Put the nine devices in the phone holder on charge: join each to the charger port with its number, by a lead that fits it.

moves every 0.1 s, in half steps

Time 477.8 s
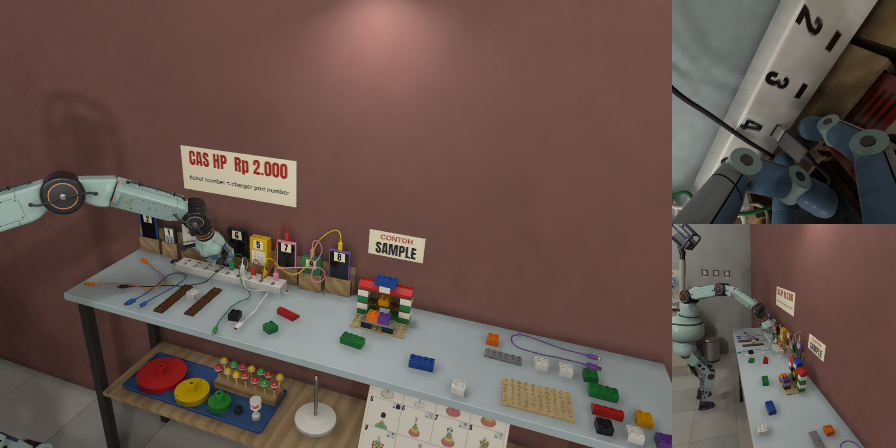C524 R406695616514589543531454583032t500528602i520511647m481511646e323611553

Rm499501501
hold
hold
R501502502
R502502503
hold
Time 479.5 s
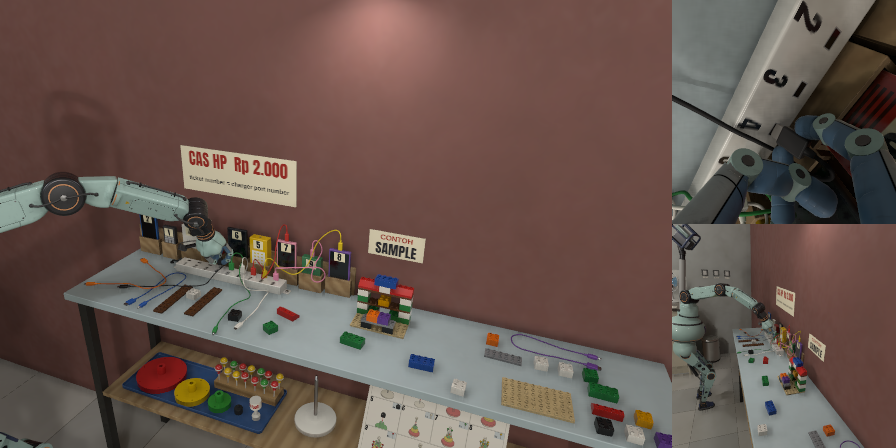C524 R406695617514589544531454583023t500528602i519508647m490504642e323612553

hold
hold
Ri499503499m496503499
Ri499505499m495503499
Rt500500499i498507499m495503499
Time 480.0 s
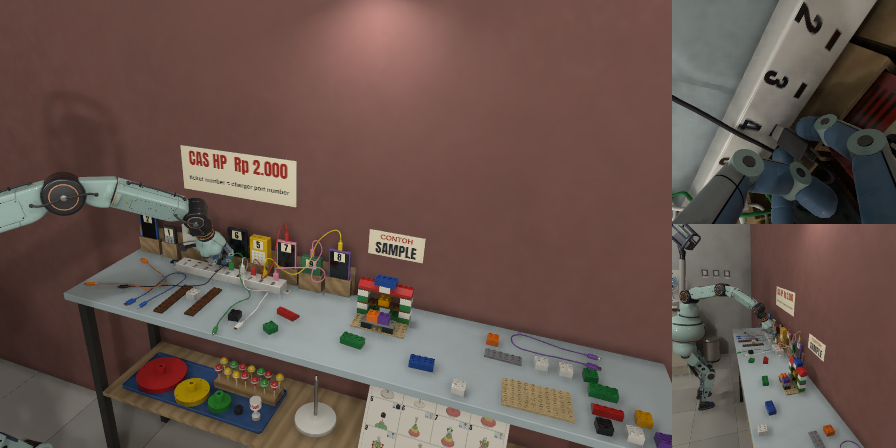C524 R406696617514589543531454583026t500528602i519510646m487506642e323612553

Ri498506499m495503499
Ri498504500m495503499
Ri499503501m495503499
Rt500500501i499500502m494503501
Ri499498501m496503501
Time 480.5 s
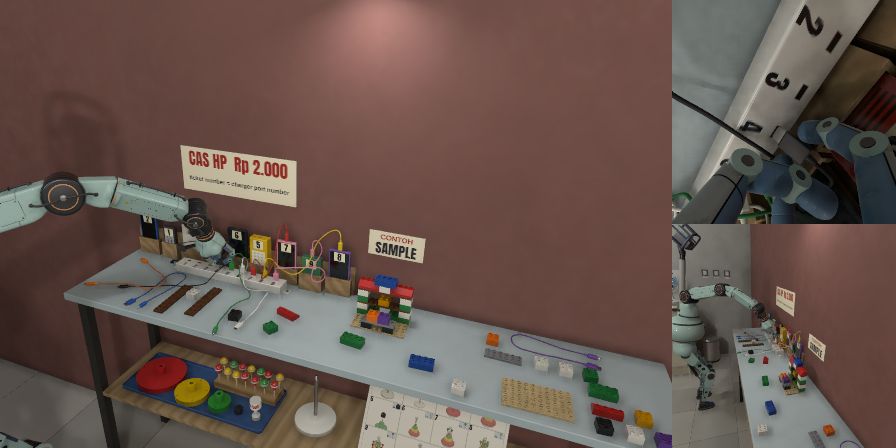C524 R406696616514589543531454583029t500528601i517512646m482509640e323612553

Ri500496501
Ri502496502m498501501
Ri502498500
Ri501501499m501500502
R500500500499498498500i500502499m503499502
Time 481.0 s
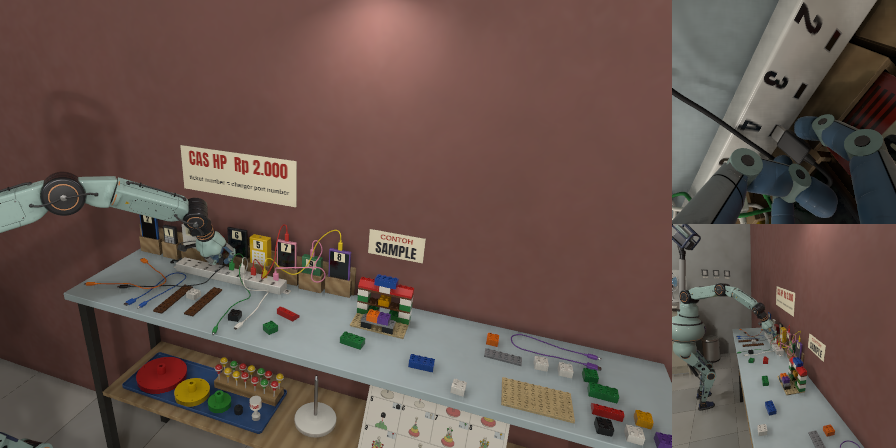C524 R406696617514589543531454583030t500528602i518509647m482509641e323612553

R500500500497494490500m504499502
R498500501495492484500m502499502
R498498501495490479500i500501500m500500502
R498498501493490480500m499501503
R498498501496494488500m498502503
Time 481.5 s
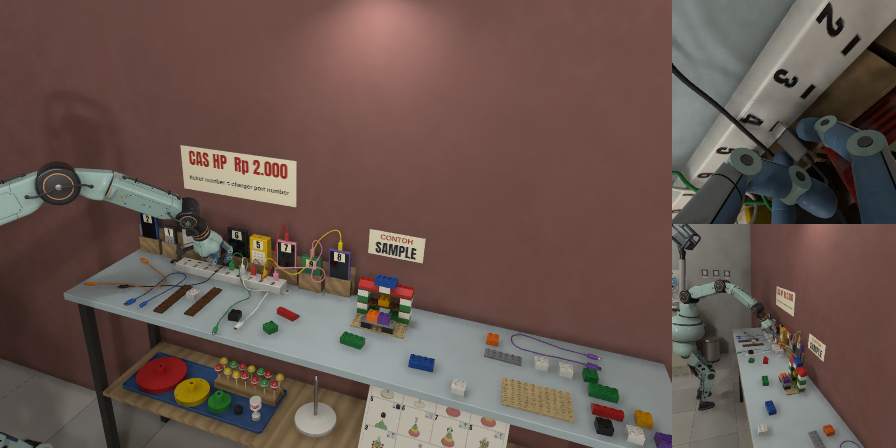C524 R406695617524588541517454587029t500528602i518510647m483509645e320605555

hold
hold
hold
Ri491494497m509495498
Ri488493494m512493494
Ri488493494m512493494
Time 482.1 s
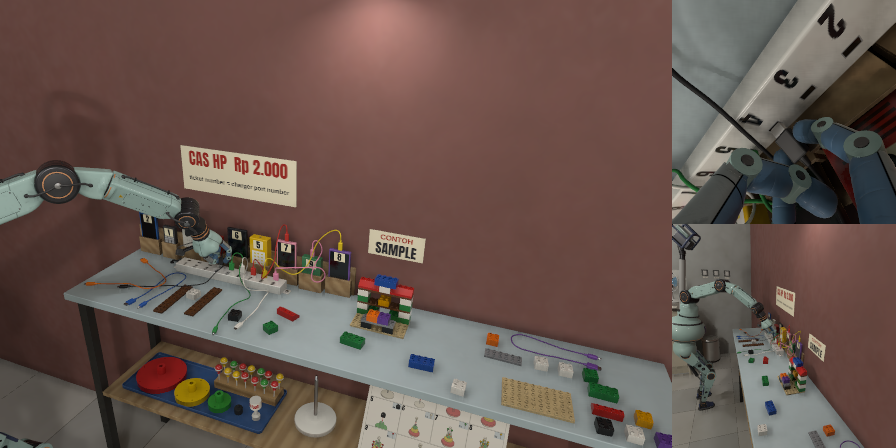C524 R406695617525588541517454587025t500528602i515507646m485508646e319604555

Ri487494493m512494493
Ri486496493m513496493
Ri486497493m514497493
hold
hold
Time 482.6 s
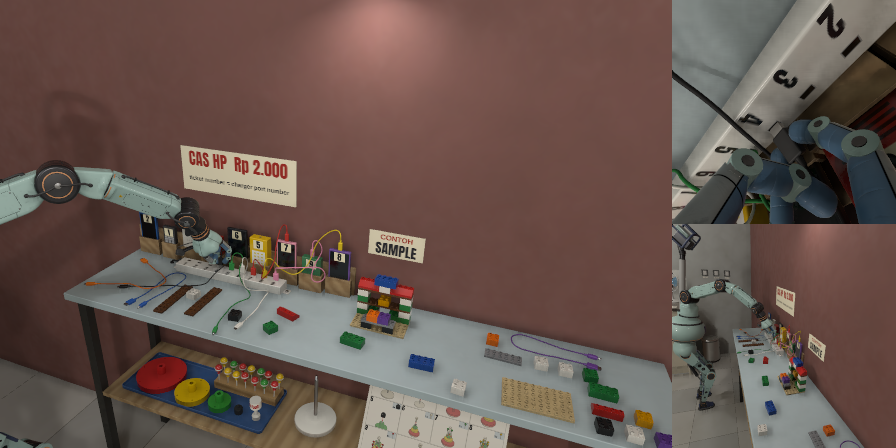C524 R406695617525588541517454587022t500528602i514505645m486505644e319604555

Rm514498494
hold
hold
R499502498509500496500
R500504497518500494500
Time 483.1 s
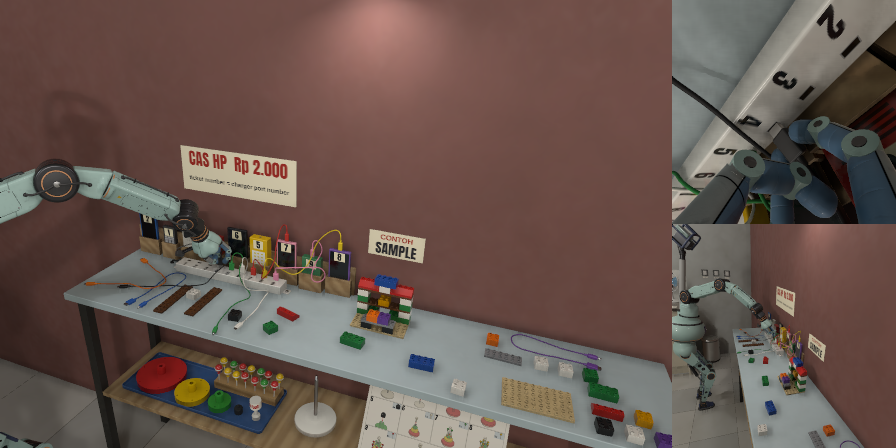C524 R406695617527585545516450585023t500528602i514505645m486506644e319603554

R499504496520500493500
R498504494519500492500
R499504496515500494500
R501506494512500496500
R502506496508500497500
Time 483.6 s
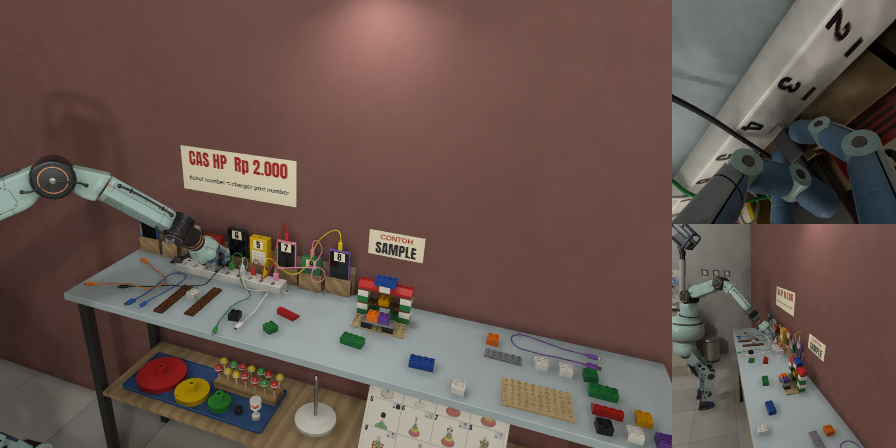C524 R406696616531576557513437577023t500528602i514506645m486506644e319600552

hold
R500502500
hold
Rt500500499
R500504497
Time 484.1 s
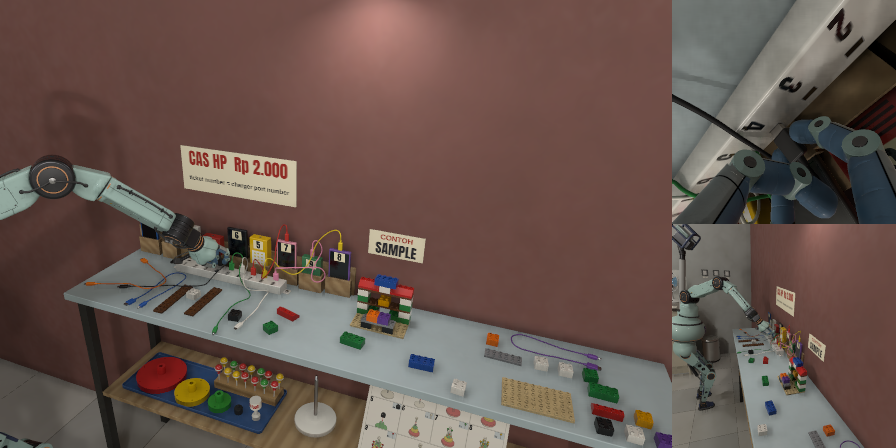C524 R406696616531576557513437576023t500528602i514506645m486506644e319600551

R499504496
R499506496t500500501
R499508496
R499508496
R500508497
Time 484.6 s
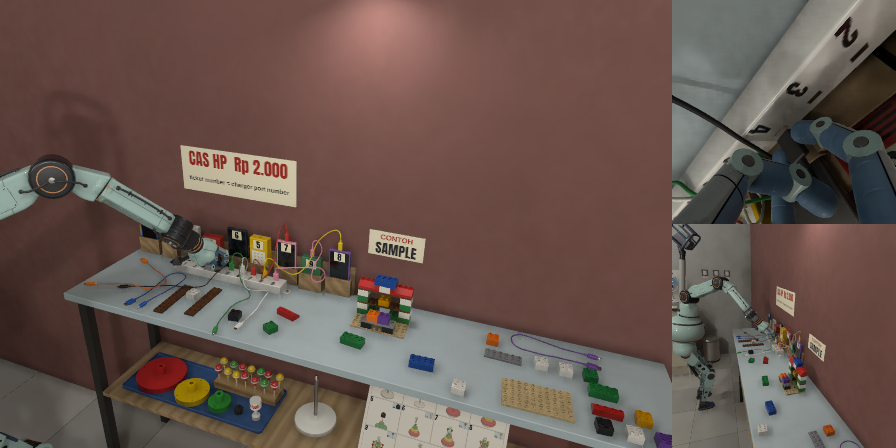C524 R405697615531576557513437576023t500528602i514507645m487506644e320600551

R500506500
R500506500
hold
hold
Ri484492492m516492491
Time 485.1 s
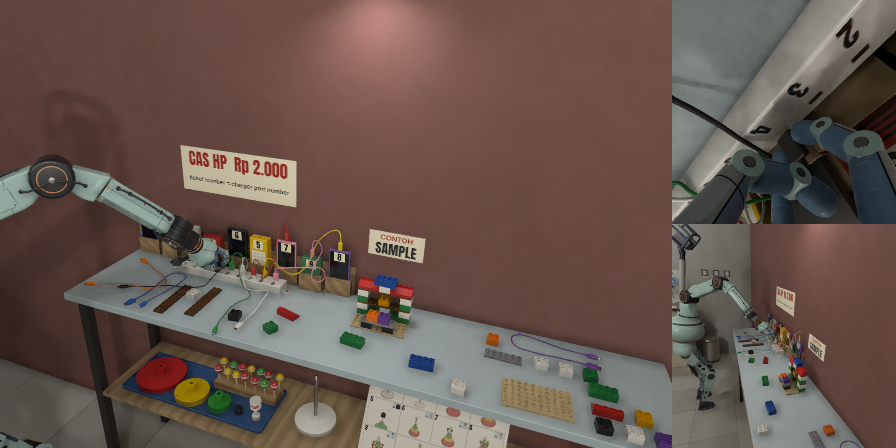C524 R405697614531576558513437576023t500528602i514507645m487506644e320600551

Ri483491491m517491490
hold
Ri484493491m517494490
Rm517496491
hold
Rt500500499
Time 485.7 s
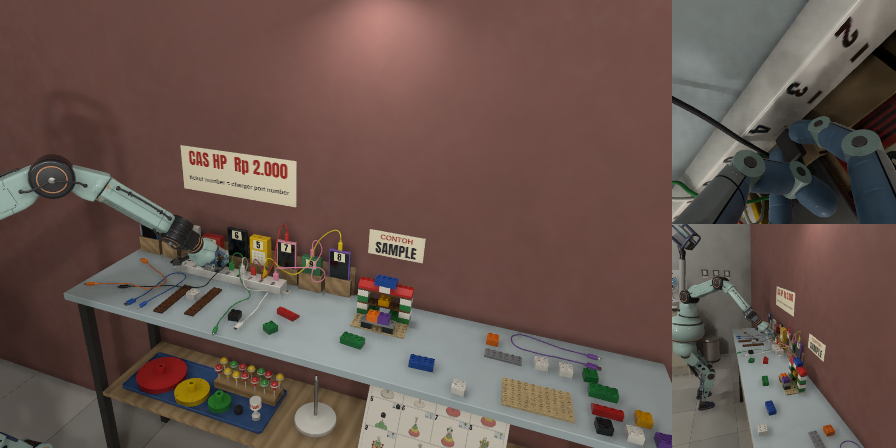C524 R405697615531575558513437576022t500528602i514505644m487504644e320600551

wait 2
R502508499
R502510499
R502512499
R502514499
hold
R500514500
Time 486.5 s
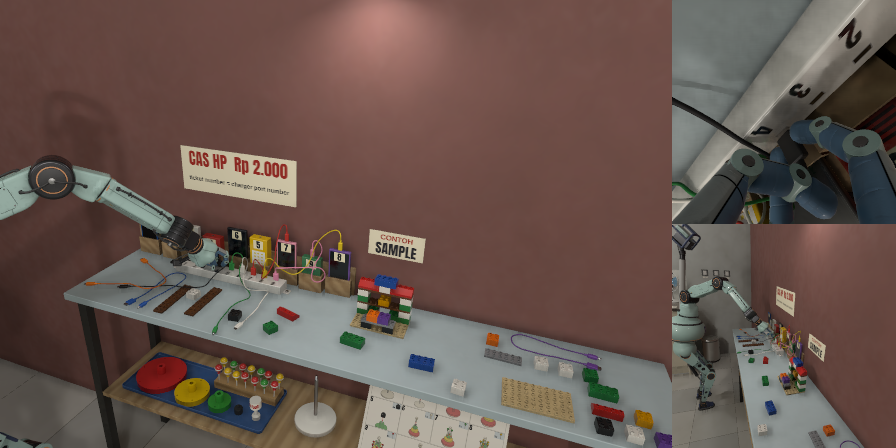C524 R405697614532575558513436576022t500528601i514506644m487504644e320600551

R500514500
R500514500
R502514499
hold
hold
R501514502
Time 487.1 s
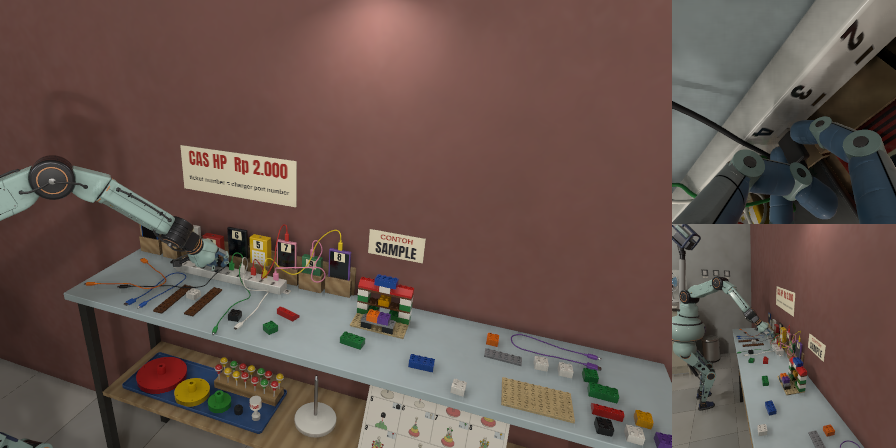C524 R405697614532575558513436576022t500528601i514507644m487504644e320600551

R502514503
R502512503
R504512505
R501512504
hold
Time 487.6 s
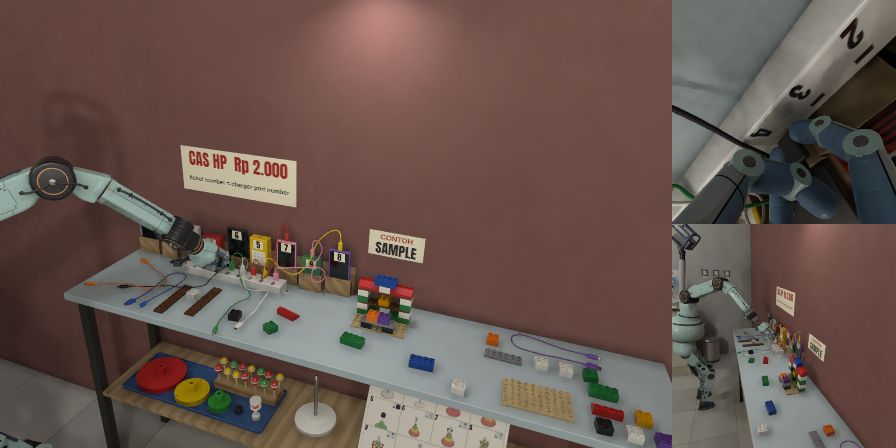C524 R405697615532575558513436576022t500528602i515506644m487504643e320601551

R501512502
R503512500
R504512499
hold
hold
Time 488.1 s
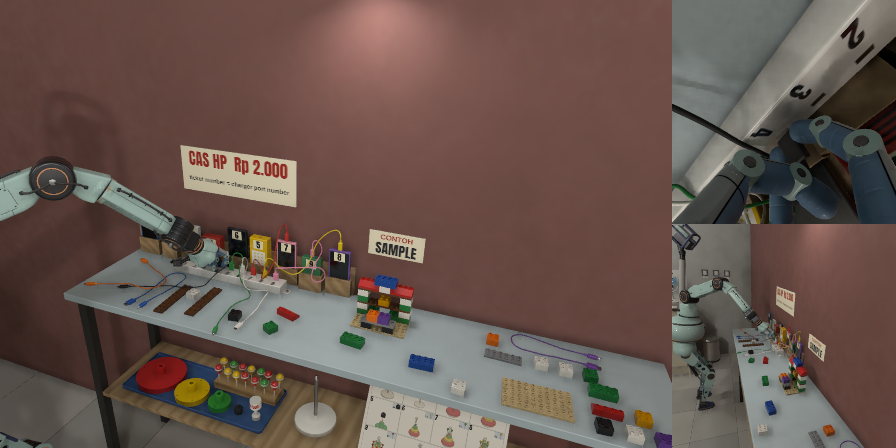C524 R406698615531575558513436576022t500528601i515506644m488504643e320601551

R501506502
R500502500
hold
R502502499
hold
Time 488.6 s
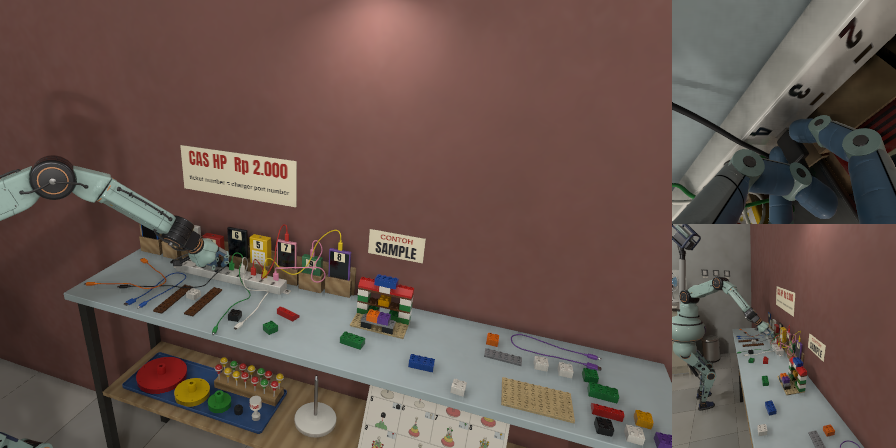C524 R406697615531576557513437576022t500528602i515505644m488503643e320600551

hold
Rt500500499i501501499m498502498
Ri509505498m491505498
hold
Rt500500501i509505498m491505498
Ri504502501m490506501
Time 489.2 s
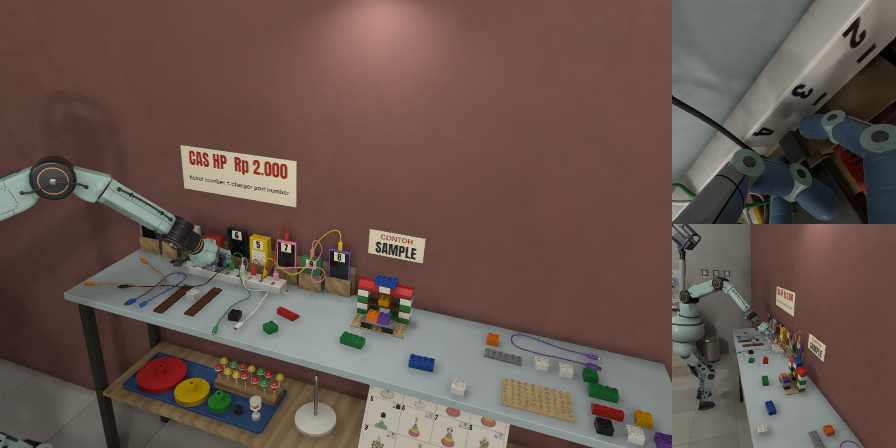C524 R406697614531576557513437576034t500528601i524510642m480508640e320600551

Rt500500502i499500502m488507503
Rm487507504
Ri497498501m490505505
Rm494500504
Rm499496503
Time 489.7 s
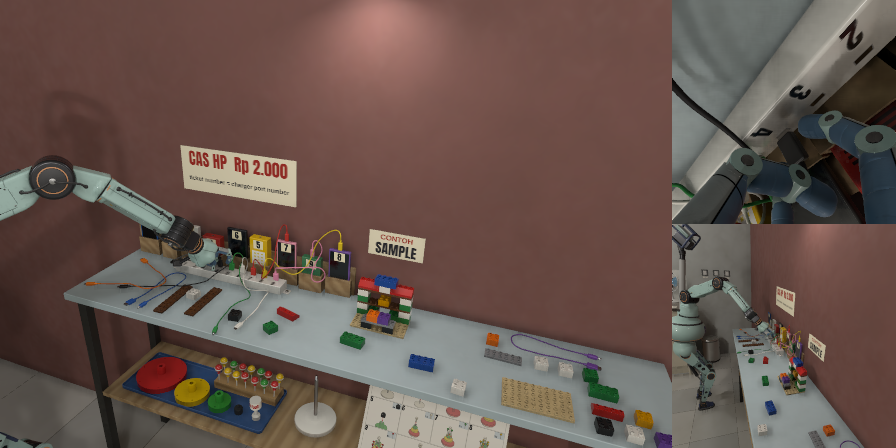C524 R405697615531576557513437576039t500528603i522509644m472514644e320600551

Ri499500500m504491501
hold
hold
R499490498500502510500m501495500
R498476497498506518500m501496500
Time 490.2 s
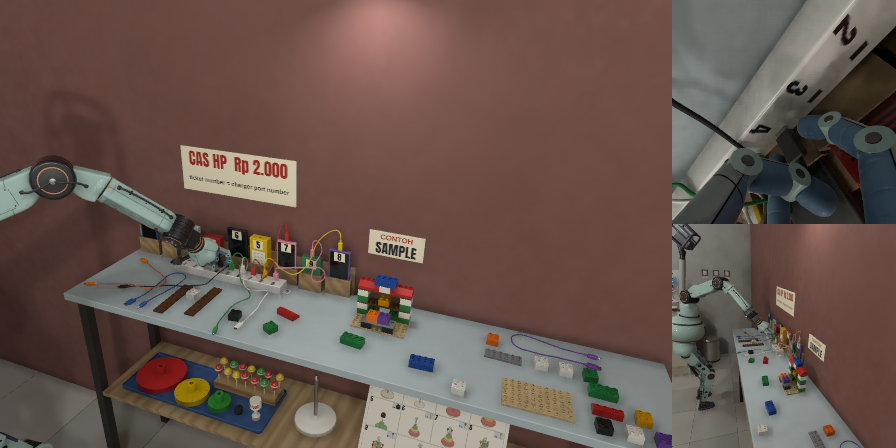C524 R405696614529577557517438576034t500528603i521509644m477505645e320600551

R498470497498508521500m502496500
R500472500497508520500i499501501
R501480502496506515500i499501502
R501488502497504510500i499502502
hold
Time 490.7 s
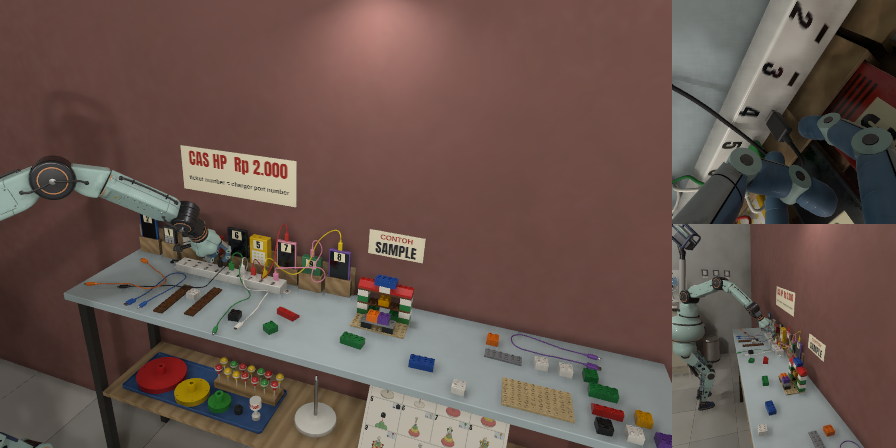C524 R405690614521582553529443577032t500528603i521511646m479502645e320600550

R500498500501500502500
hold
hold
Ri491496500m512500501
Ri490495501m511502502
Ri491495500m509503501
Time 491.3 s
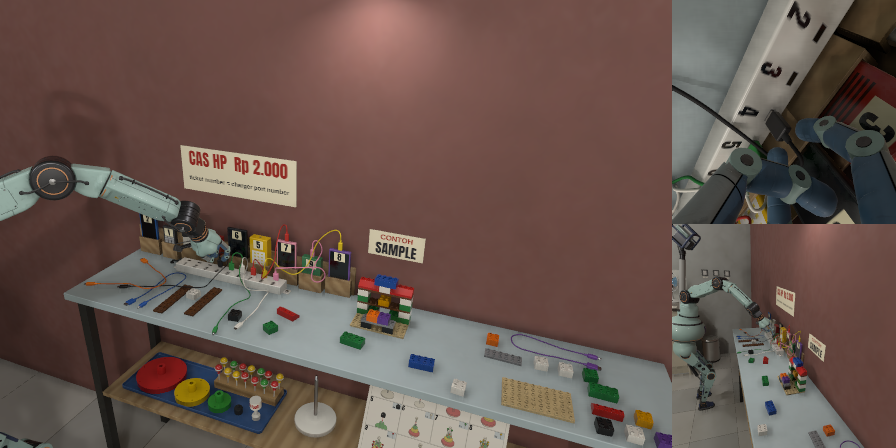C524 R405690614521582554529442576024t500528603i515509647m486504646e320600550

hold
hold
hold
hold
hold
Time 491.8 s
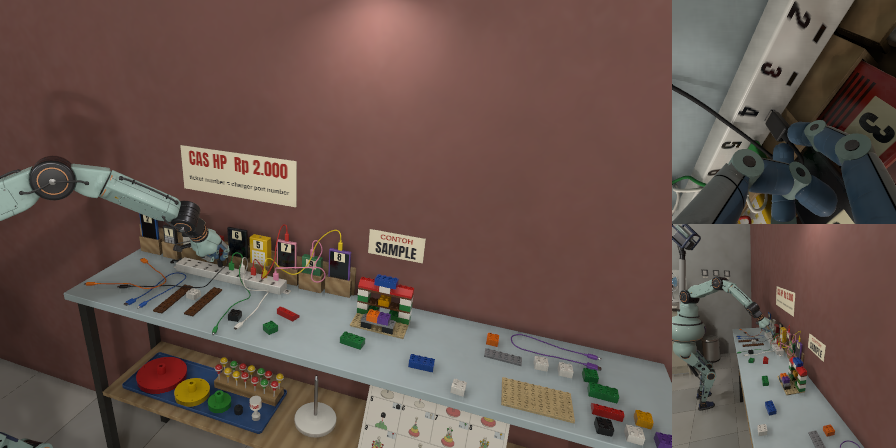C524 R405690614521582554529442576019t500528603i511506647m490505646e320600550

Rt500500499
Rt500500498
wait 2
R501502502
R501504502t500500501
R501508502t500500502i499500500
R500510500i498500500
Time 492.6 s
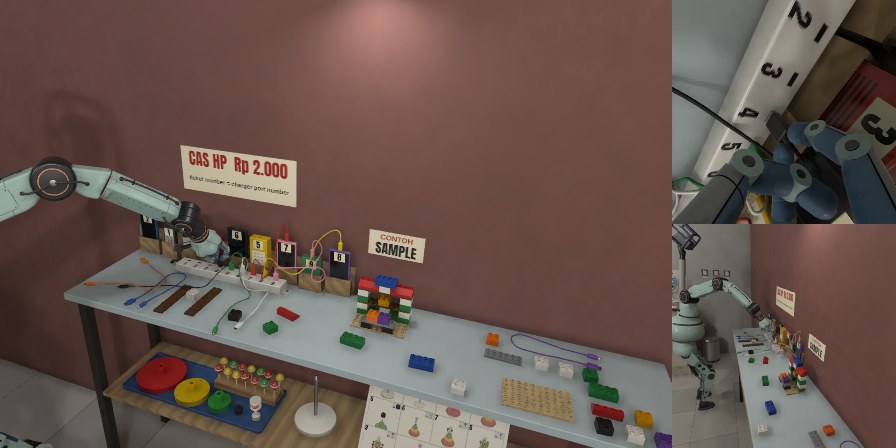C524 R405691615521582554529442576019t500528602i511506647m490506646e321601550

R500512500i498499500
R500514500i498497500m500499501
Rt500500499i498495499m501498501
Rt500500498i498492498m501496500
Ri499491497m502494499
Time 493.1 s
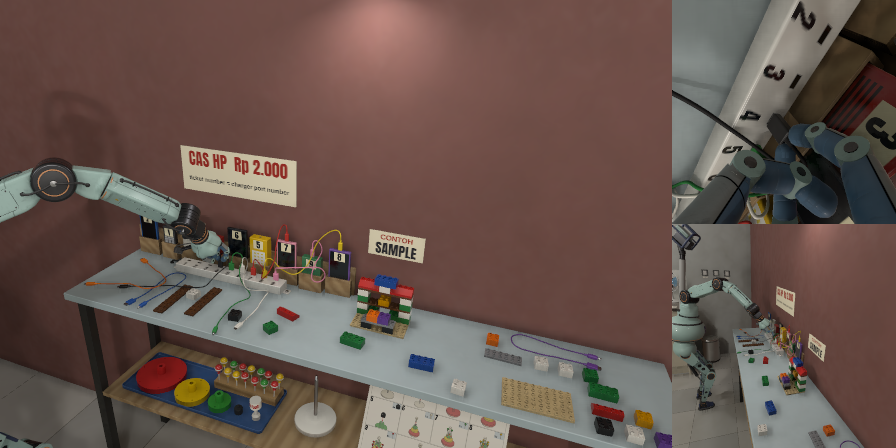C524 R405692615521581554529442576019t500528602i510507647m490507648e321601550

Ri499490496m502494498
hold
hold
R499512498
R498516497
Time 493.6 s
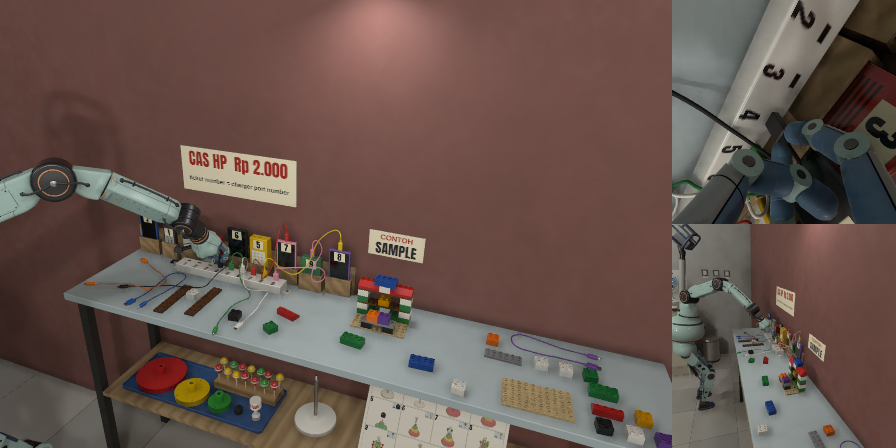C524 R406692615521581554529442576017t500528601i511503645m490504646e321601550

hold
R499518498t500500502i499504502m499503501
Rt500501500i499505503m499504501
Rt500500499i498505503m499504500
Rt500500499i499500502m499499499
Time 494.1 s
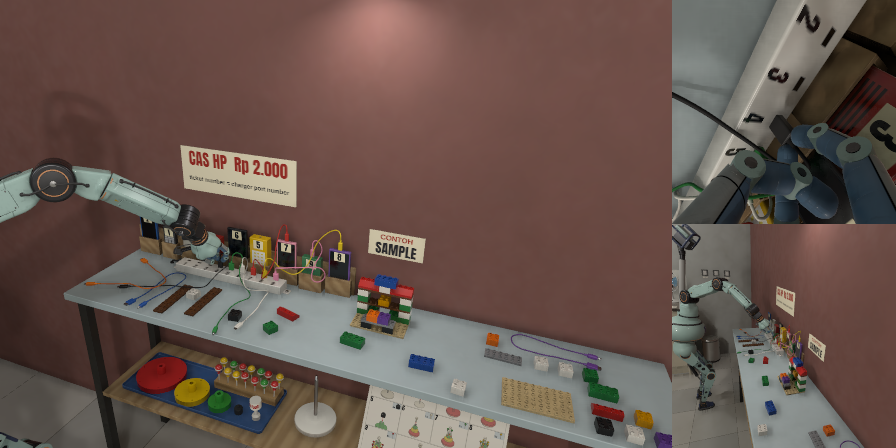C524 R405693614521581554529442576022t500528601i510511648m489510647e321602550

Ri500494501m500495499
R501512502t500500501i501489499m501490498
R501506502
R501498502
R498492497
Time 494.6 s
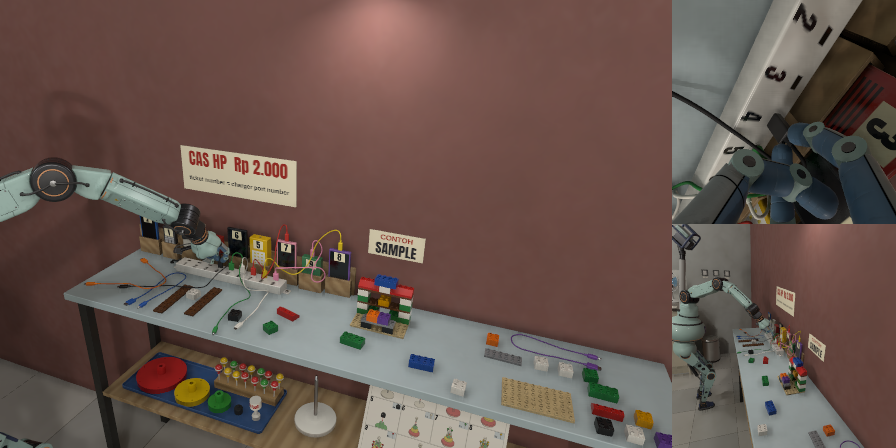C524 R405692614521581554529442576019t500528601i510506648m488504646e321601550

R492486489t500500501i500500498m502503500
R488482477i500504497m502505501
R484478467t500500499i500505498m501504501
R476478460i501502501m499501501
R471474459
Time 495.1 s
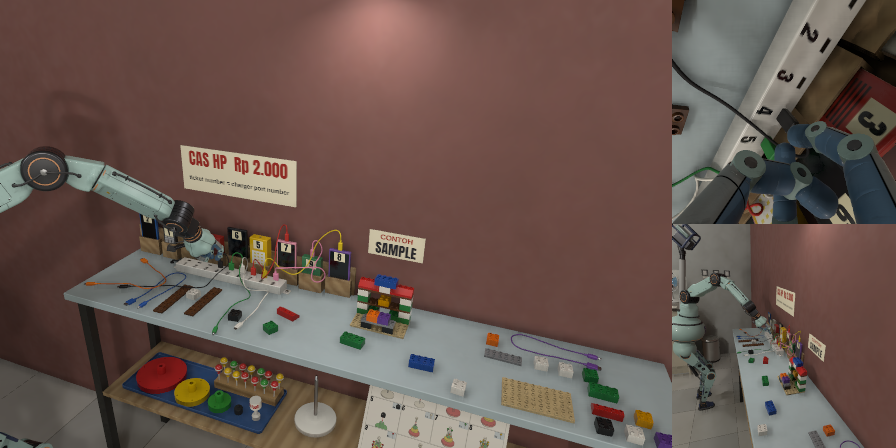C524 R401687608521581554529442576018t500528601i510507645m490506647e318592547

R477480468i500499501
R488490484t500500501
hold
Rt500500502
Rt500500501
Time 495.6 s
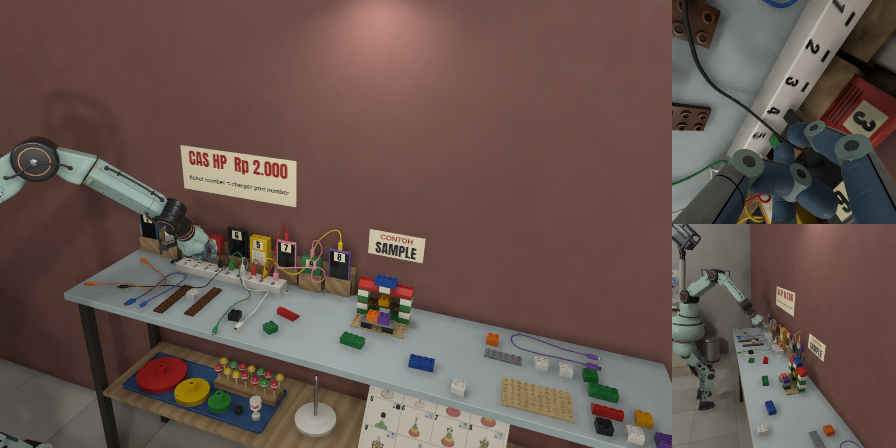C524 R398684603521582554529442576019t500528602i510506647m490506647e315587545

R494498492498500501500t500476524i500500486m500500486
R484492477497500502500t500454529i508505486m490506488
R467488465489500505500
R448486456475500510500t500473510m491505495
R436490455463502514500t500487503
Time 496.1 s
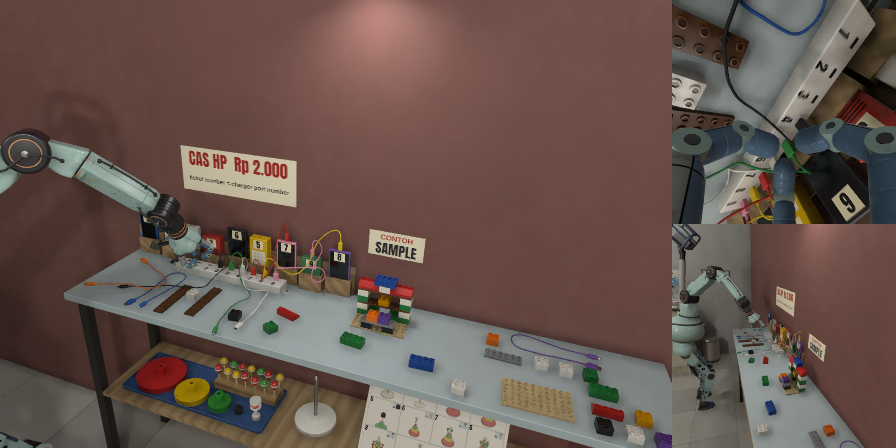C524 R391682596518587546531450581021t500485631i517510633m482511634e311580544

R431494459456502517500m499500498
R433498465452502520500
R435500468451504521500
R433502469449504522500
R433506472449504522500
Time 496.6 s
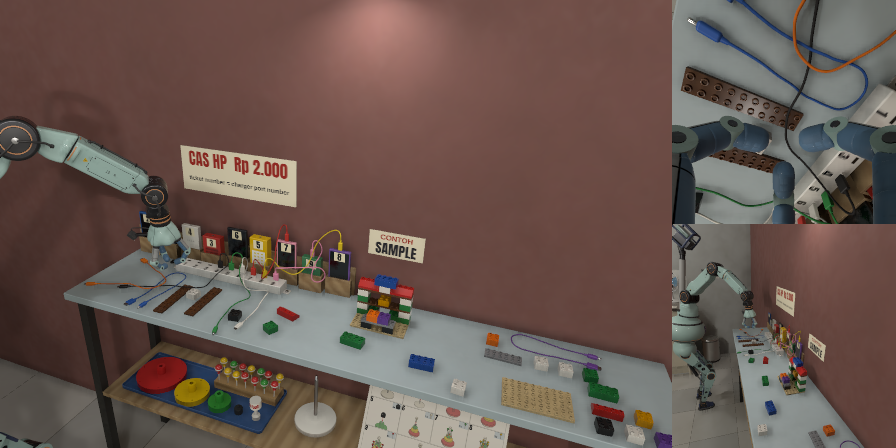C524 R372682585502600507538493592027t500479632i518511633m481511632e304575549

R432512475451502521500
R428518476451502521500
R432524478456502517500
R443528482465502513500
R455534486475502510500
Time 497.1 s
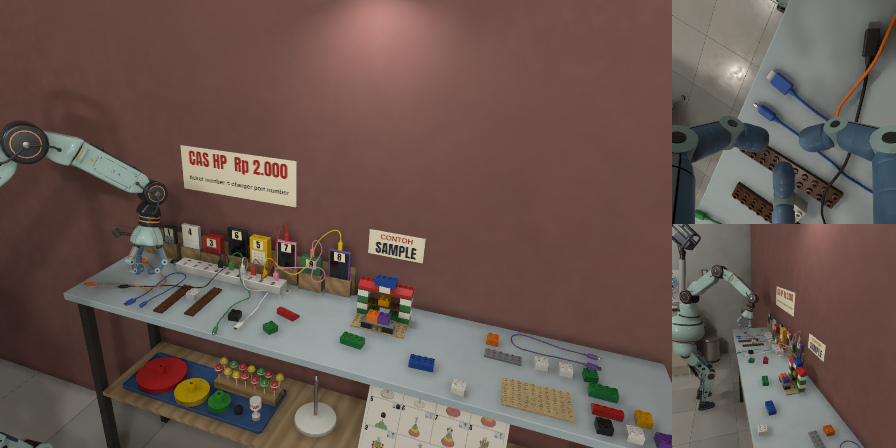C524 R354687578486594468537535586027t500479632i518511633m481511632e302580558

R474534492
R488526497497500502500
R494512499
hold
hold
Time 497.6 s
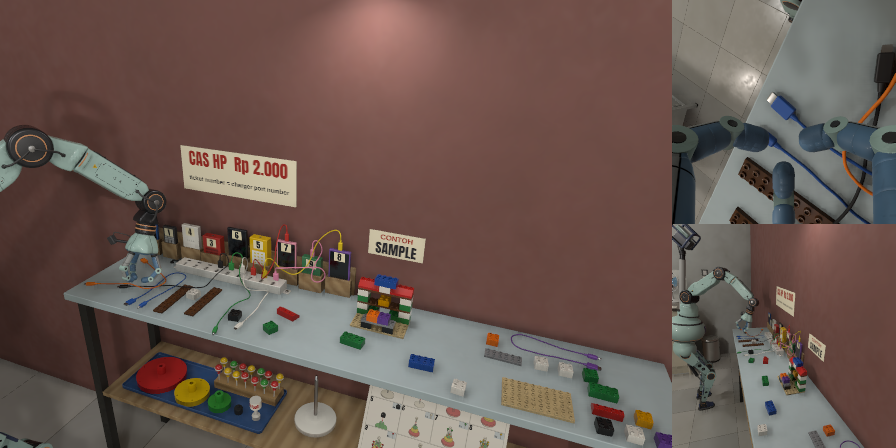C524 R350692576484591463537541584027t500479632i518511633m481511632e302583560

hold
Rt500511506
Rt500514503
Rt500520494
Rt500524485
Rt500523483
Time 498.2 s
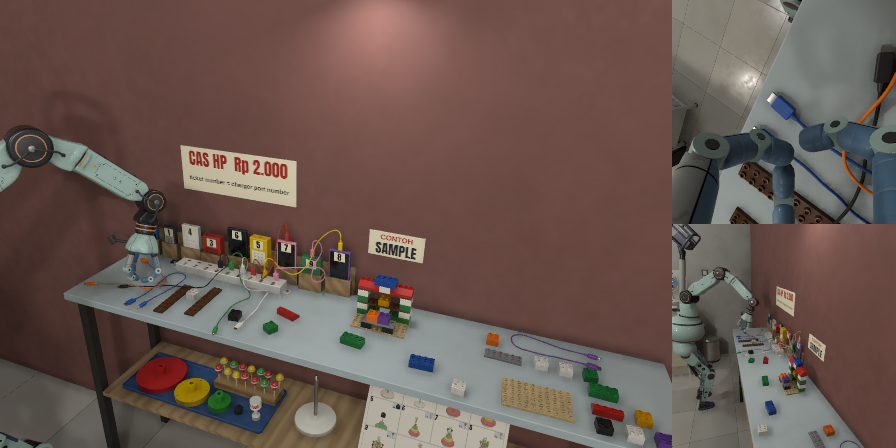C524 R350692576484591463537540584015t500504626i518511633m481511632e302583560

Rt500521481
Rt500518481
Rt500514483
Rt500509489
hold
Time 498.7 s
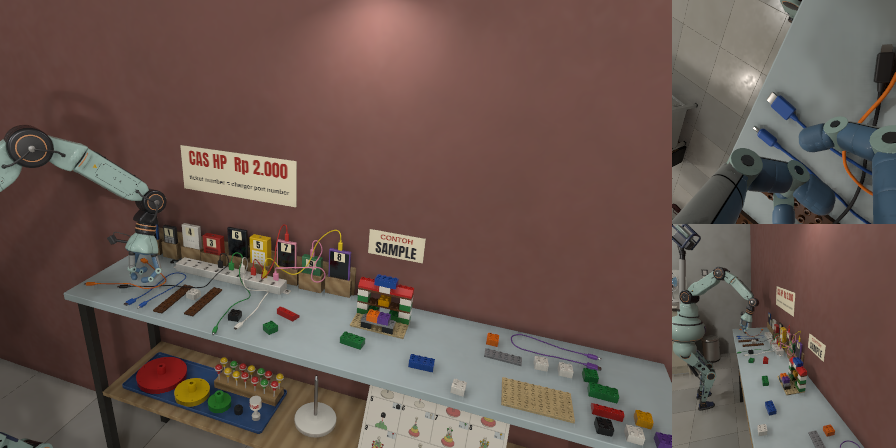C524 R350692576484591463537540584031t500527602i518511633m481511632e302583560

hold
R491516484500504500500t500500497
R482532468500508500500t500500498
R481540467500510500500t500500499
R484544472500508500500t500500501
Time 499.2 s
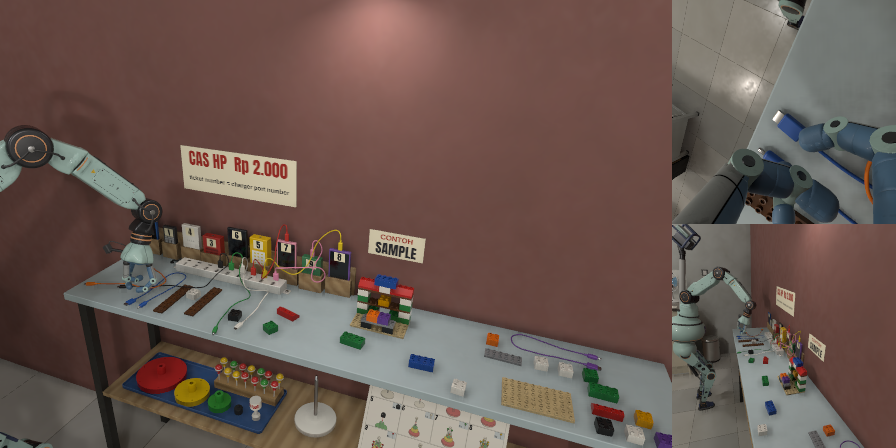C524 R347699571481591464541541581031t500528600i518511633m481511632e303583559

R490540480t500500502
R495532489t500500502
R496526495t500500502
R498520497
R498516497t500500499m500501501
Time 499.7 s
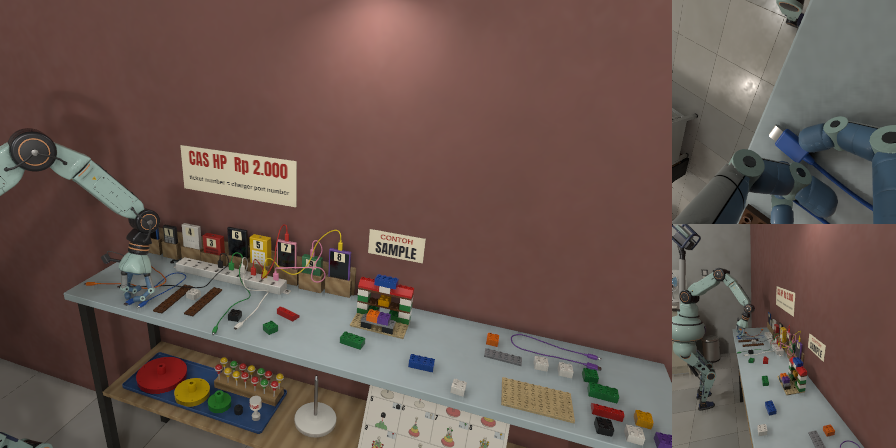C524 R346705569483592464542540581030t500528602i518511633m483508630e305585560

Rt500500498
R498512497498502504500
hold
Rt500500501
Rm499502502
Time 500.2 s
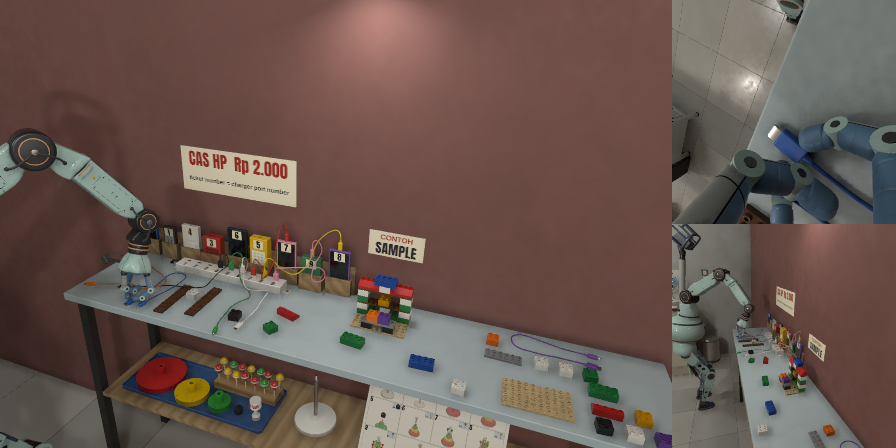C524 R346705569484592464543540581029t500528601i518511633m484507630e304585560

Rt500499498
Rt500499499
R498504494t500499499m498502502
R499494496t500499498
R497494500501500504500t500500499
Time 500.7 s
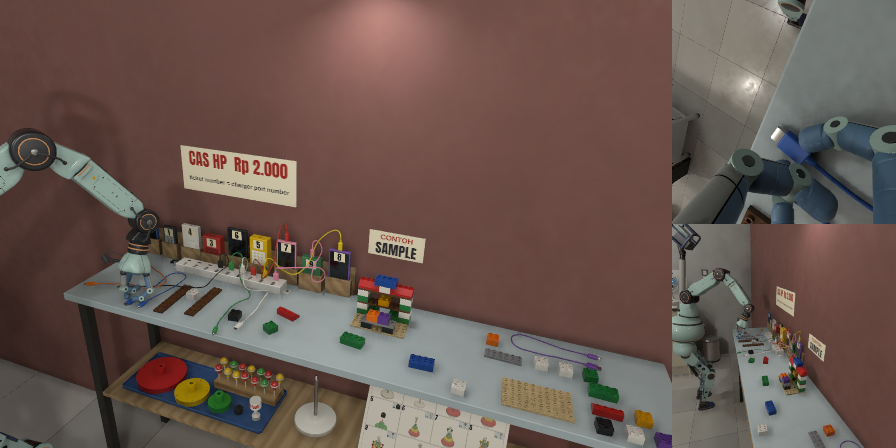C524 R346704569482591464543540581028t500527599i518511633m483508631e304585560

R495498504500496503500
R495506504
R497514502t500501501
R498512501t500501502
hold
